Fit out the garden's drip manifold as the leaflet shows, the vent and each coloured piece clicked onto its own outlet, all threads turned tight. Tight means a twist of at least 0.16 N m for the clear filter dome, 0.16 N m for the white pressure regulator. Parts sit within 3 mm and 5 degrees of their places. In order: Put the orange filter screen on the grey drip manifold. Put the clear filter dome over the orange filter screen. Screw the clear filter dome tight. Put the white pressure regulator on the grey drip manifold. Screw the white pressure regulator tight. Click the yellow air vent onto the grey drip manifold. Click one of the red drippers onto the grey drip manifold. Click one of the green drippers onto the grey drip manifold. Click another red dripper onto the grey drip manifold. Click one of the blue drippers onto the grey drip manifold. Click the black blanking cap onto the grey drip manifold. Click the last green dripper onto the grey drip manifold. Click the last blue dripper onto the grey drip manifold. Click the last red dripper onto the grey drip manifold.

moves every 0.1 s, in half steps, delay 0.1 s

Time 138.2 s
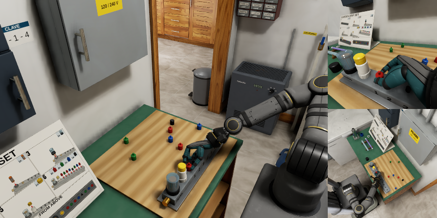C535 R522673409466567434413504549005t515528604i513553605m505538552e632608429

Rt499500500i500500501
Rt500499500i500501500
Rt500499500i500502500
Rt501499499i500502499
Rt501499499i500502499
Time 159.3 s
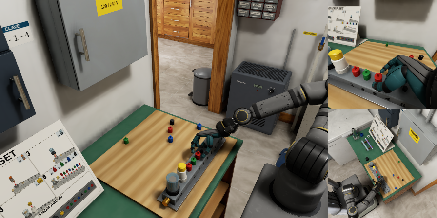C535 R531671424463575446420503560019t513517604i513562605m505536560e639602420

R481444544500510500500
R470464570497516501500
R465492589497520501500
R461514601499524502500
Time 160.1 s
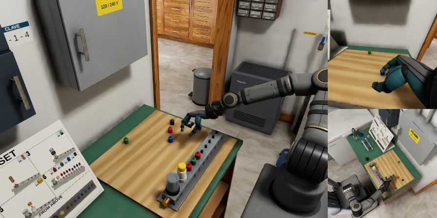C535 R521665450451574453434504575020t513517604i513562605m505537562e629600426

R471534574499520502500
R481536548
R491536522
R497524507
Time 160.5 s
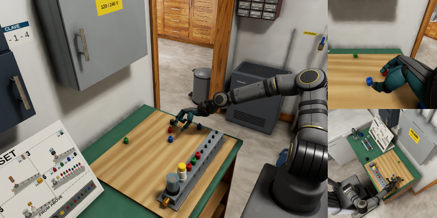C535 R515671464445573458443504582020t513517604i513562605m505537562e620604432

hold
R500502500502502501500
hold
hold
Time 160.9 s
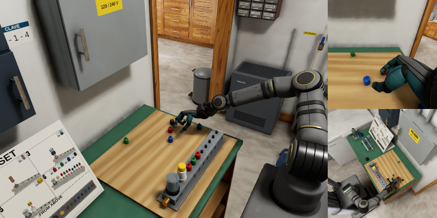C535 R515674465445573459444503583020t513517604i513562605m505537562e620606433

hold
R488504493
R478512485
R468520477
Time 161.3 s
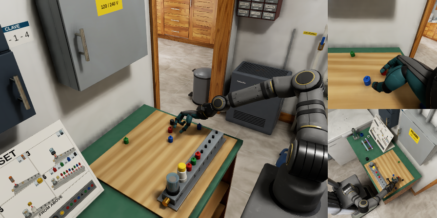C535 R513675465445573460444503583020t513517604i513562605m505537562e619605433

R466524476
R471524480
R478522485
R485522490
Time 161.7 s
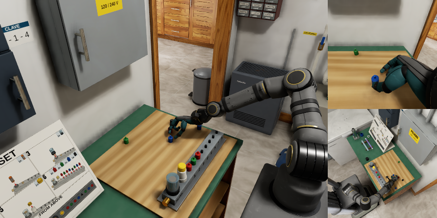C535 R508679461445573460444503583020t513517604i513562605m505537562e613605434

R490520494
R493514495
hold
hold
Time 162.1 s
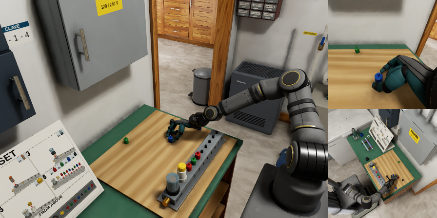C535 R506683459444573460444503583020t513517604i513562605m505537562e610606435

hold
Rt499502501i500499501
Rt499504501i500497501
Ri500496500
Rt500505500i500494500
Rt500506500i500494500
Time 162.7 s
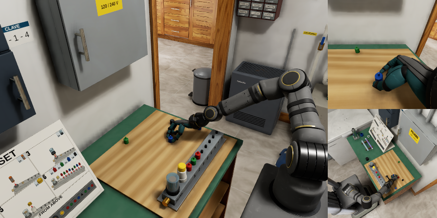C535 R506683459445573460444503583015t513520605i513559605m505537562e609606435

Ri500495500
Rt500505500i500494500
Rt500502499i500497499
Rt500507498i501492498m500500499
Rt501511496i502488496m500500497
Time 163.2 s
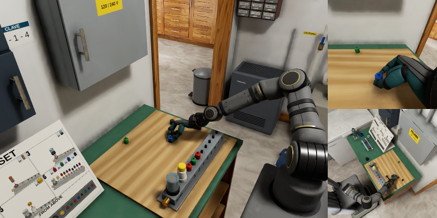C535 R506683459444573460444503583009t513524605i512554606m505537562e609606435

R500496500t501513496i502488496
R503482499t501513496i502487496m500500497
R509466493500498500500m500500497
R527454476500494500500
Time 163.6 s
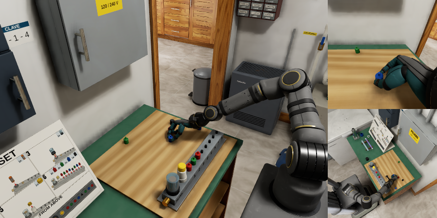C535 R506682459444573460444503583008t513525604i513553605m505537560e610605435

R548452454500490500500m500500497
R565458438500486500500
R575464430500484500500
R579468426498482499500m500500498
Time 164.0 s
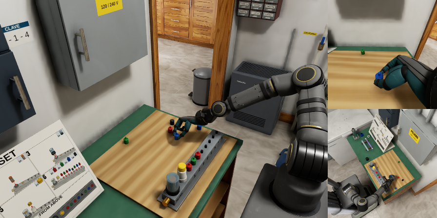C535 R514673452447573458440503580008t513525604i513553605m505537556e619599430

R581468426498482499500e600506447
R575470430498484499500e595514443
R567474438500486500500m500500498e582518444
R548490454500488500500
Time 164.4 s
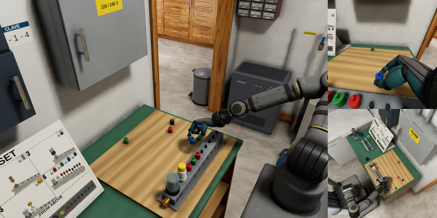C535 R529667438451573452432503574008t513525604i513553605m505537555e637599420

R531504471
R513510488
R504504495498498499500
R498500499498498499500
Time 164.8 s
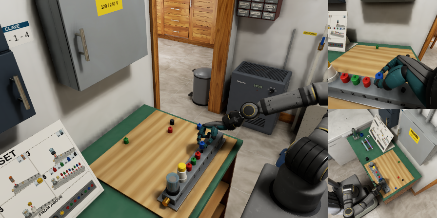C535 R536667431454573450429503570008t513525604i513553605m505537553e645601414

hold
hold
R500508500
R501514498
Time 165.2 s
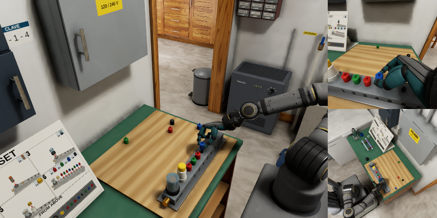C535 R536667431454573449428503569008t513525604i513553605m505537553e645602414

R499518497
R498516499
R498514499
R499512502
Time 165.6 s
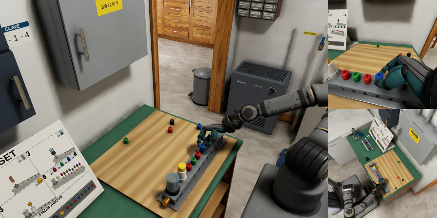C535 R536670431454573449428503569008t513525604i513553605m505537553e644603415

R500508500
hold
hold
hold
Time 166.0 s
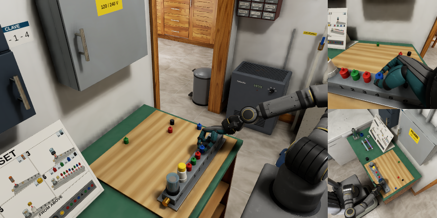C535 R536671431454573449428503569008t513525604i513553605m505537553e644603416

R497506501t502521493i504479492
R497512501t504531486i506469484m500500501
R499516502t505534483i506467481m500501500
R499516502
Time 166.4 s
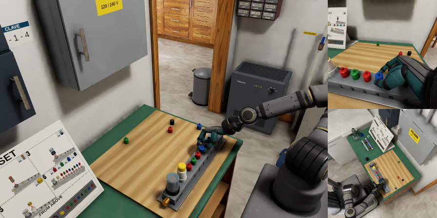C535 R536672431455573449428504569007t512525604i516552605m505537553e644603417

R498520499t505534483
R498522499i506468482
R498520499t501534483
R498516499
